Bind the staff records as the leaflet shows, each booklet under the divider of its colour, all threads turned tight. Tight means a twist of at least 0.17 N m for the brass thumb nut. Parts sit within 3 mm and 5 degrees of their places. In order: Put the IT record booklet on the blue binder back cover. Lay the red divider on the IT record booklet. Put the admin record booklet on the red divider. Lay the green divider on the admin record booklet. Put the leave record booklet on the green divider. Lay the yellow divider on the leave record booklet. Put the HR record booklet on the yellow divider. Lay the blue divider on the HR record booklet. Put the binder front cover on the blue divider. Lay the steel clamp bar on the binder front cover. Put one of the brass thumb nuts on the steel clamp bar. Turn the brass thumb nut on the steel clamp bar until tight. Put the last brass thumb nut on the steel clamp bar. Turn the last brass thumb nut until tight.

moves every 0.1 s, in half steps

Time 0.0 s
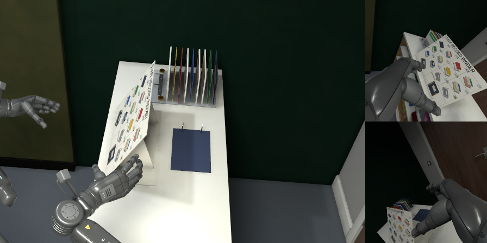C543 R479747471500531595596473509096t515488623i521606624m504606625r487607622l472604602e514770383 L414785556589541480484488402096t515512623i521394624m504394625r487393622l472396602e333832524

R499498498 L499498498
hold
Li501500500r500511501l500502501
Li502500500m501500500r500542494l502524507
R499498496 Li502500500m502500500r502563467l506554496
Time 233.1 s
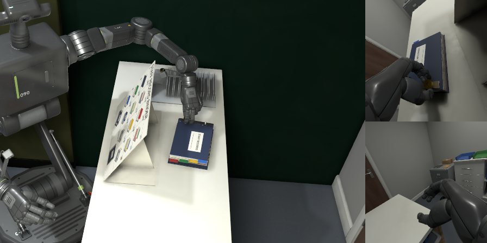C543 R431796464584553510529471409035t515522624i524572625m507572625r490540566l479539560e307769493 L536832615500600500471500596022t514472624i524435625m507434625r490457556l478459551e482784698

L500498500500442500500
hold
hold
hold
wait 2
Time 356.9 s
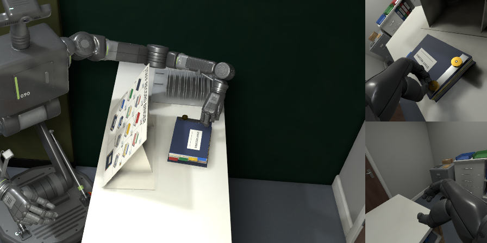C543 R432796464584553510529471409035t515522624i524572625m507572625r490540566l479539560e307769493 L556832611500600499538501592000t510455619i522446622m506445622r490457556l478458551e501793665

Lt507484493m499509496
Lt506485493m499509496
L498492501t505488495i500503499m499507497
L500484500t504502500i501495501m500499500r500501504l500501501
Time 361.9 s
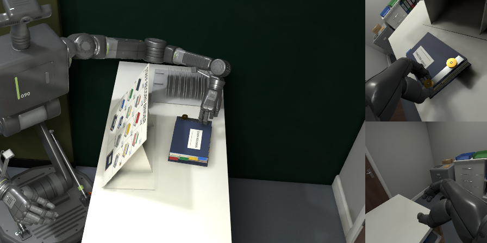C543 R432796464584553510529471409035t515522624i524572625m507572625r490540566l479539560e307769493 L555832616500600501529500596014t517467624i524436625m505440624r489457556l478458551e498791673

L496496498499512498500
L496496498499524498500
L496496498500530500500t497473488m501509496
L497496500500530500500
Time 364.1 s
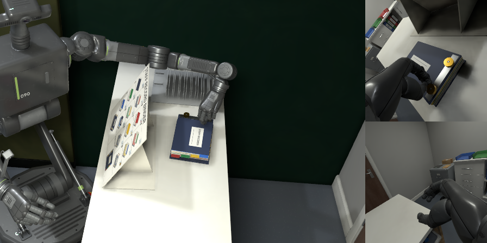C543 R432796464584553510529471409035t515522624i524572625m507572625r490540566l479539560e307769493 L555833615500600500555500583000t508450618i522450622m506442624r489457556l478458551e502792663

L498484501t507506503i501493502m500501499r500501504l501501503
L500476503500494500500t504520505i501486503m501491500r501502508l501503505
L498470504499488498500t504524506i501486503m501488501r500501506l500502504
L496476505500476500500t504524504i501487501r500500503
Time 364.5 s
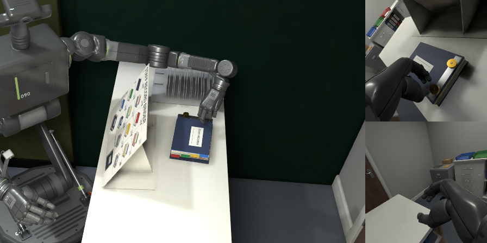C543 R432796464584553510529471409035t515522624i524572625m507572625r490540566l479539560e307769493 L555829616500600500552500585014t512465623i523438625m506435625r490459562l478461556e502791664

L498482507500462500500r500500502l500500502
L500488507500454500500t501504500i500496500r500500502
L502494509499452498500t500499500r500500502l501500502
L501496512499454498500l501500502
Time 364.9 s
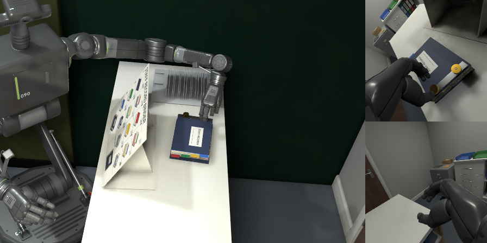C543 R432796464584553510529471409035t515522624i524572625m507572625r490540566l479539560e307769493 L555827617500600500528500596032t515477624i523430625m507430625r490459565l478461558e498790674

L501496514500458500500r500501501e479462558
L501496512500464500500e483458548
L500498507500472500500e486464535
L498500504500478500500
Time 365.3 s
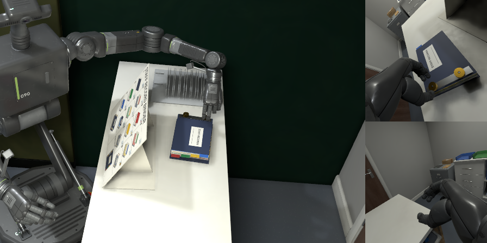C543 R432796464584553510529471409035t515522624i524572625m507572625r490540566l479539560e307770493 L556827619500600501503499600031t515476624i523430625m507430625r490460566l479461559e495783683

L500502503500482500500
L498508501500488500500
L499514498
L499516498499498498500
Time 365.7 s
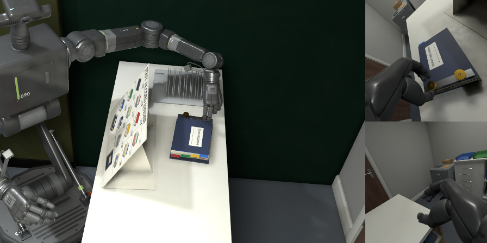C543 R432796464584553510529471409035t515522624i524572625m507572625r490540566l479539560e307770493 L556829619500600501494499600031t515476624i523430625m507430625r490460566l479461559e493780686

L499516498
L498512501
L498508501
L498504501
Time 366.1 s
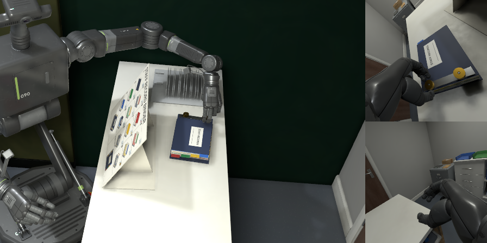C543 R432796464584553510529471409035t515522624i524572625m507572625r490540566l479539560e307770493 L556832619501600500494500600031t515476624i523430625m507430625r490460566l479461559e493781686

hold
hold
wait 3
L496496498
hold
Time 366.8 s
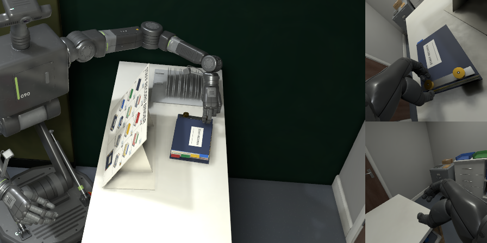C543 R432796464584553510529471409035t515522624i524572625m507572625r490540566l479539560e307770493 L556832619501600500494500600031t515476624i523430625m507430625r490460566l479461559e493781686

hold
hold
L497498502500502500500t500498500i500502500m500503500
L494498502500504500500t500492500i500508500m500509500
L494498502500506500500t500488500i500511500m500512500
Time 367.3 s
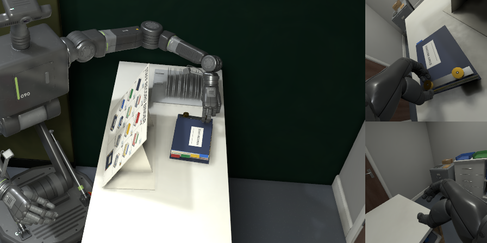C543 R432796464584553510529471409035t515522624i524572625m507572625r490540566l479539560e307770493 L555832619500600500495500600022t515472624i523435625m507436626r490460566l479461559e493780686

Lt500497500i500501500m500502500
L497498500500504500500t501489496i499502498m499504496r500500498l500500499
Lt503477491i499507496m499510494r500500497l500500497
L497498500500502500500t503472488i498512495m499514493r500500497l501500497
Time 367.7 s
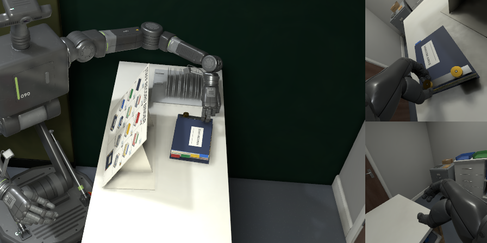C543 R432796464584553510529471409035t515522624i524572625m507572625r490540566l479539560e307770493 L555833620500600500498500600017t515469624i523437624m506437625r490460563l479461557e493781686

L497496500500502500500i499511496r500500497
Lt502476491i498511497m499513495r500500497l501499498
L499496498500504500500t502482494i499508498m500511496l500499498
L499496498500510500500r500500497l500500498
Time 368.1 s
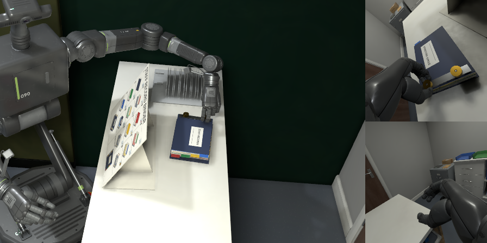C543 R432796464584553510529471409035t515522624i524572625m507572625r490540566l479539560e307770493 L555832620500600500499500600016t515469624i523438624m505437625r490460561l479460555e493782685

L499496498500520500500l500500498
L497496500500526500500t501480493i498509498r500499497l500499498
L496496498500528500500t501481494i498508498m500510496l500499498
L496496498500528500500t501478492i498510497m500511495
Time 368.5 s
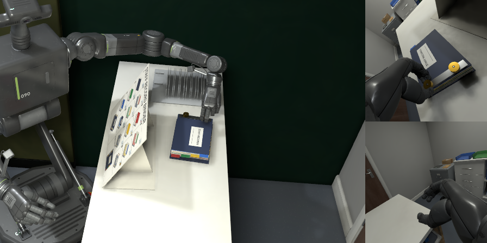C543 R432796464584553510529471409035t515522624i524572625m507572625r490540566l479539560e307770493 L555832620500600500516500599016t517469624i523437625m506438625r490459557l478459552e495787681

L496496498500528500500t500475491i499512496m499512495r500499499l500499499
L494496499500528500500t500472488i499513495m499513494
L494496499500526500500r499499499
L496496498502518499500t498473489i498511496r499499499
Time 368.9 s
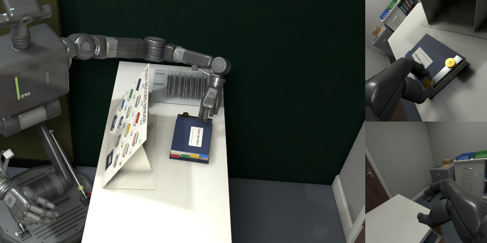C543 R432796464584553510529471409035t515522624i524572625m507572625r490540566l479539560e307770493 L555832620500600500533500594014t519468623i524439624m505439624r490458556l478458551e498790675

Lt497474489
hold
hold
L497496500500512500500t495474489m501511495r500499500
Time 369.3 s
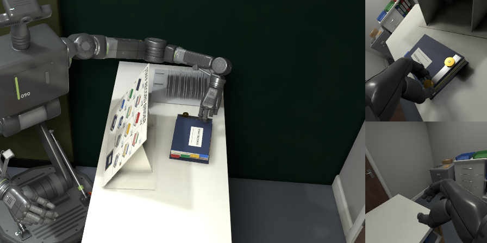C543 R432796464584553510529471409035t515522624i524572625m507572625r490540566l479539560e307770493 L555832620500600500535499594014t519468624i524439624m505439624r490458556l478458551e498791673

L497496500500524500500
L497496500500530500500
L496496501500528500500
L496496501500526500500t493474489i497513495
